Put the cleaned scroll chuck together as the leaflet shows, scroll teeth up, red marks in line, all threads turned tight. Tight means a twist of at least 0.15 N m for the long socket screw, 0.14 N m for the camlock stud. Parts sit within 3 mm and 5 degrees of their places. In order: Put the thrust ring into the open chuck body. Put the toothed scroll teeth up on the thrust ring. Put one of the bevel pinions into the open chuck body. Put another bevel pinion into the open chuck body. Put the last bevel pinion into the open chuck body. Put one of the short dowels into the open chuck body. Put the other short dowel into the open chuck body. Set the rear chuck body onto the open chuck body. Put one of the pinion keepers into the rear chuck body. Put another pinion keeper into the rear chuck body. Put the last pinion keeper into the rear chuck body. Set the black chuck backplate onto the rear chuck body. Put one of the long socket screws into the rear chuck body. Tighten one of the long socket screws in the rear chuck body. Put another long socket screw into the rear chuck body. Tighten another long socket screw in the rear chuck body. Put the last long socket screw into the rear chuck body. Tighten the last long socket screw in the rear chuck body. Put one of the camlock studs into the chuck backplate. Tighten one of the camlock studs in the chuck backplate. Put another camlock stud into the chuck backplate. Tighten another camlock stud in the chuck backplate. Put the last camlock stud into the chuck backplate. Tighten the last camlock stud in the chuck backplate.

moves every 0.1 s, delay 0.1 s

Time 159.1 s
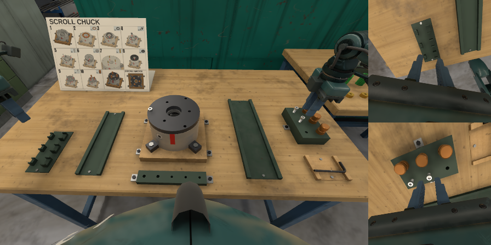C547 R603594351500600500486500401023e618534278 L390578326500600500586500448029e367537256 E502547

hold
hold
hold
R499506501e499498500
R499513501501501500500
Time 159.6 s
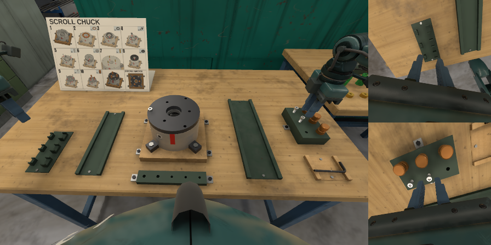C547 R603596351500600500486500401023e618533278 L390578326500600500586500448029e367537256 E502547

R500515501
R501514500
R500509500
hold
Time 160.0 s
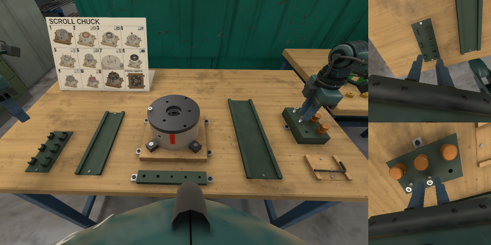C547 R603601352500600501485501401023e618535279 L390578326500600500586500448029e367537256 E502547

hold
hold
R500499500500500500477
hold
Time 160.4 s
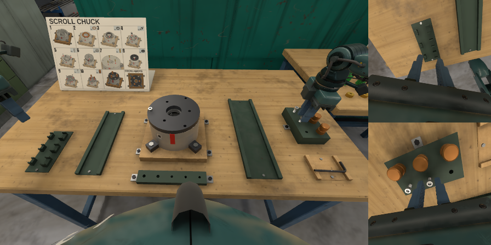C547 R603601352500600501485501401018e618535279 L390578326500600500586500448029e367537256 E502547

hold
hold
R501499500
R501493500
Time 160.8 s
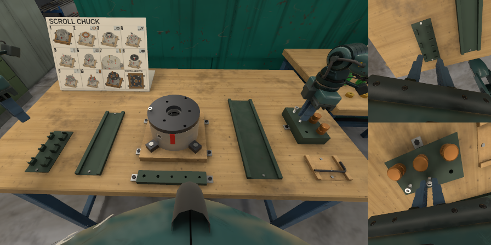C547 R603601352500600501485501401012e618535279 L390578326500600500586500448029e367537256 E502547

R500485500
R498477500
R496473500500498500500
R484471501500490500500
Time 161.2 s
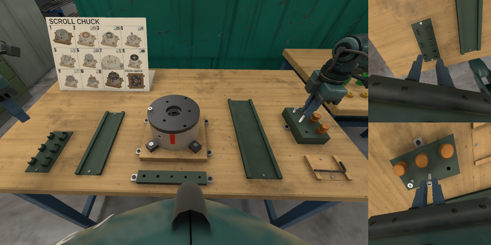C547 R602591352500600501488501401012e618532278 L390578326500600500586500448029e367537256 E502547

R470471502499481500500
R454473503499472500500
R443476503500466500500
R438480502500462500500
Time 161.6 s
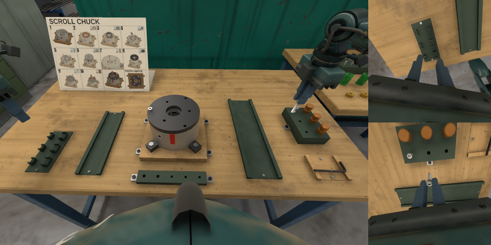C547 R584581352500600501524500403012e614528283 L390578326500600500586500448029e367537256 E502547

R436482503500460501500e475489524
R435484503499460501500e471487524
R434486503500460501500
R434488503500460500500
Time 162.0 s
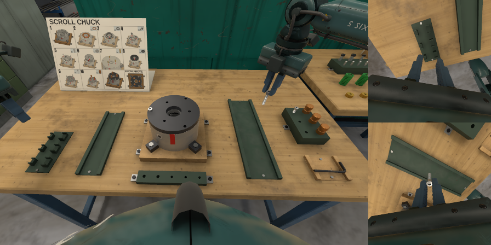C547 R557574354500600500574500433012e602523293 L390578326500600500586500448029e367537256 E502547

R434488503500459500500
R433489503500459501500
R434491504500460501500
R434492504500459500500
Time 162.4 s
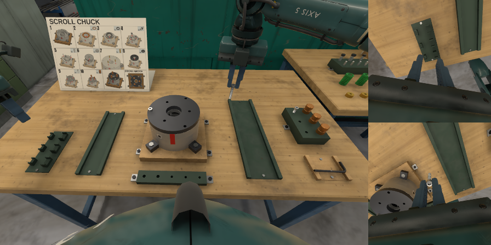C547 R528569355500600500599500487012e583522303 L390578326500600500586500448029e367537256 E502547

R436493503500460500500
R445496502500466501500
R455498502500472501500
R471501502501481500500
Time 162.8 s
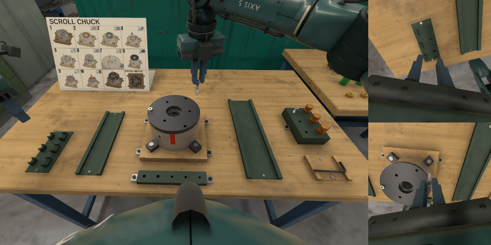C547 R505567356500600499593500537012e562522308 L390578326500600500586500448029e367537256 E502547

R482504501501489500500
R493507500500495500500
R498508500
hold
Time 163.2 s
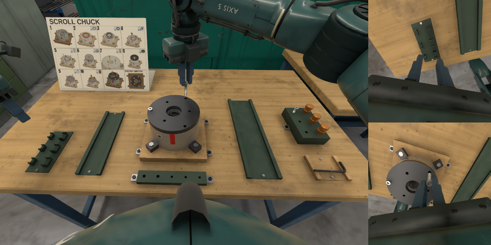C547 R500570356500600500588500547012e557523308 L390578326500600500586500448029e367537256 E502547

R500502500
hold
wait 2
R501502501
R501503501
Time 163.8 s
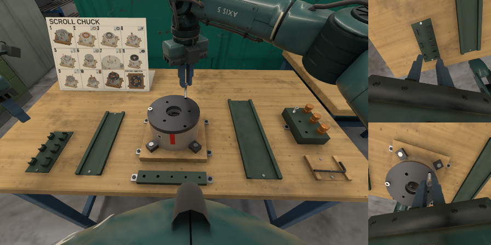C547 R500571356500600500588500547012e557523308 L390578326500600500586500448029e367537256 E502547

R500505500
R500506500
R500506500
R500505500
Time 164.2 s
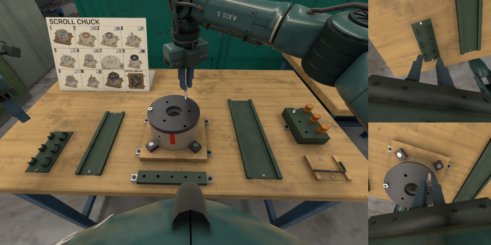C547 R500573356500600500588500547012e557524309 L390578326500600500586500448029e367537256 E502547

R500505500
R500506500
R500506500
R500506500
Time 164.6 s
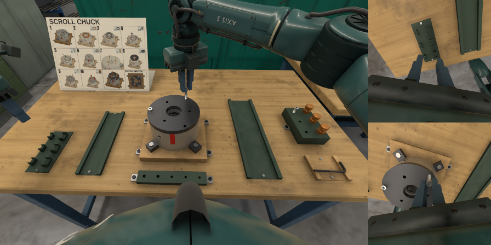C547 R500576356500600500588500547012e558526309 L390578326500600500586500448029e367537256 E502547

R500506500
R500506500
R500506500
R500506500
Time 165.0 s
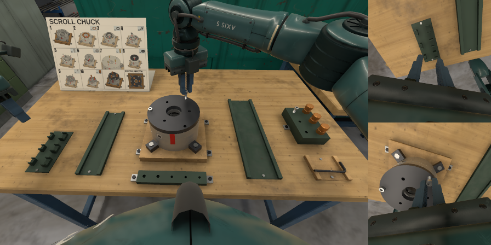C547 R500578356500600500588500547012e558527309 L390578326500600500586500448029e367537256 E502547

R500505500
R500505500
R500506500
R500506500
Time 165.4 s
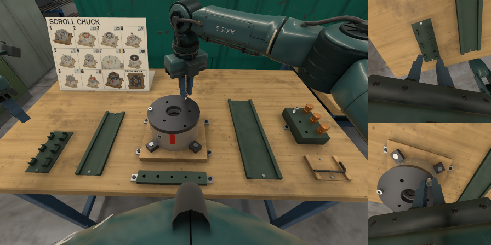C547 R500581356500600500588500547012e558528309 L390578326500600500586500448029e367537256 E502547

R500506500
R500505499
R500503500
R500503500500500500500
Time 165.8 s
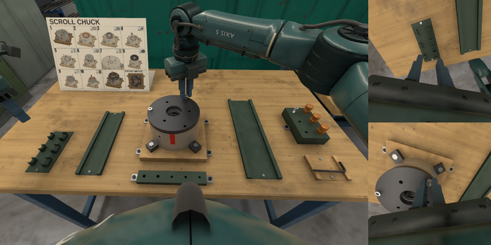C547 R500582356500600500588500547012e558529309 L390578326500600500586500448029e367537256 E502547

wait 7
R500500500
R500498500
R500496500
R500493500
R500500500
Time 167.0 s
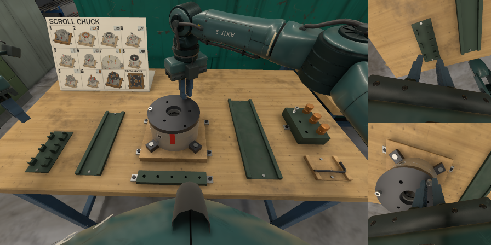C547 R500581356500600500588500547012e558529309 L390578326500600500586500448029e367537256 E502547

hold
hold
hold
hold
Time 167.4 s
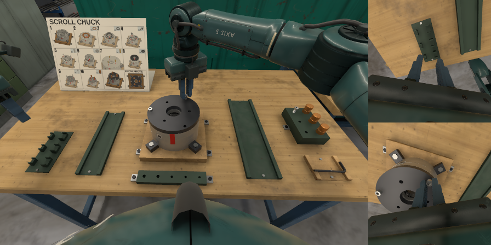C547 R500581356500600500588500547012e558529309 L390578326500600500586500448029e367537256 E502547

hold
R500500500500502500500
R500500500500510500500
R500500500500521500500
R500500500500537500500
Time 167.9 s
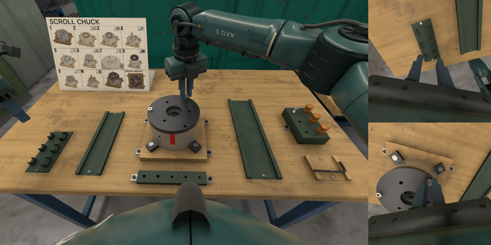C547 R500581356500600500593500537012e558529309 L390578326500600500586500448029e367537256 E502547

R500500500500552500500
R500500500500559499500
R501500500501560499500
R501500500501561499500
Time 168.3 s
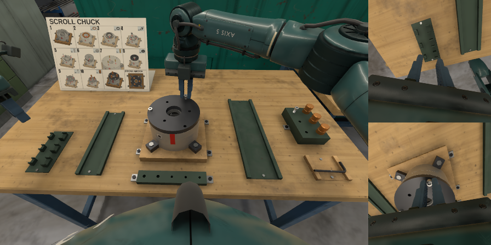C547 R500582356500600500593500464012e558528309 L390578326500600500586500448029e367537256 E502547

R501500500500560499500
R501500500500561499500
R501500500500561499500
R502500500500561499500
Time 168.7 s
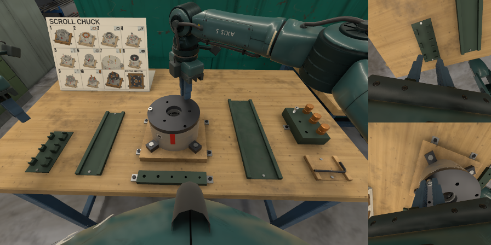C547 R500582356500600500520500402012e558527309 L390578326500600500586500448029e367537256 E502547

R502500499500561499500
R502501499500560499500
R502501499500560499500e500494499
R502501499500561499500
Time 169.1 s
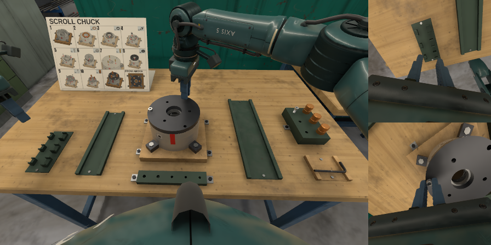C547 R500582356499600500446500416012e558526309 L390578326500600500586500448029e367537256 E502547

R501501499499561499500
R501501498499560499500
R501501499500560499500
R501501499500560499500
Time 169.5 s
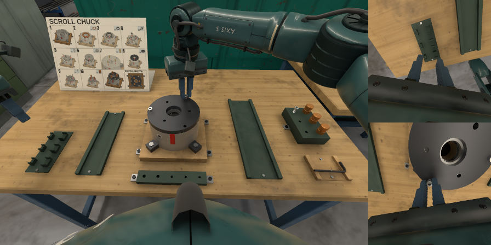C547 R500582356500600500401500489011e558524309 L390578326500600500586500448029e367537256 E502547

R501501499500561499500
R501501499500561499500
R501501499500560499500
R500501499500561499500
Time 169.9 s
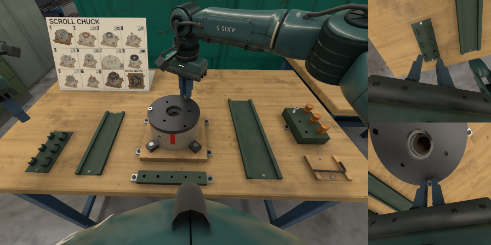C547 R500582356500600501438499578011e558523308 L390578326500600500586500448029e367537256 E502547

R500501499499560499500
R500501499499561499500
R500501499500556499500e498492498
R500501499500535500500
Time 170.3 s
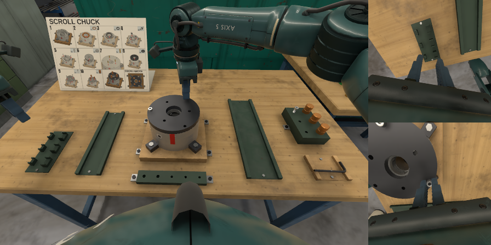C547 R500582356500600500519500598011e557521308 L390578326500600500586500448029e367537256 E502547

R500501499500514500500
hold
hold
R500500500500500500500
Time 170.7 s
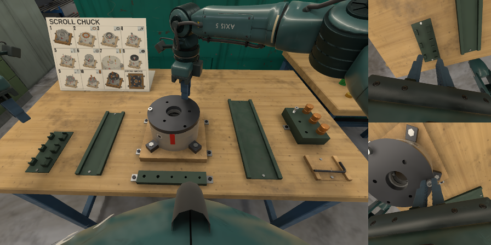C547 R500582356500600500531500595011e557520308 L390578326500600500586500448029e367537256 E502547

hold
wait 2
R500501499500490500510
R500501499499478500500
R500501500499463500500
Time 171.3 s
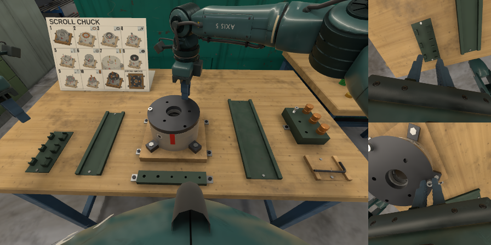C547 R500582356500600500510500599021e557520308 L390578326500600500586500448029e367537256 E502547

R500501501500450500500
R500500500500444501500
R501500500500443501500
R500500500500444501500
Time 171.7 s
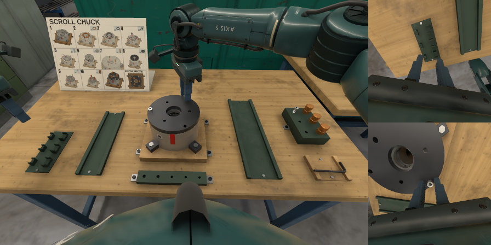C547 R500582356500600500443500582021e558523308 L390578326500600500586500448029e367537256 E502547

R500501500500444500500
R500500500500444500500
R500500500500443500500
R500500500500444501500
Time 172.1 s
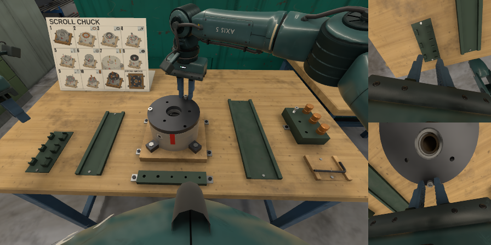C547 R500582356500600500400500504021e558524309 L390578326500600500586500448029e367537256 E502547

R500500500500443501500
R500500500500443500500
R500500500500443500500
R499500500499444500500
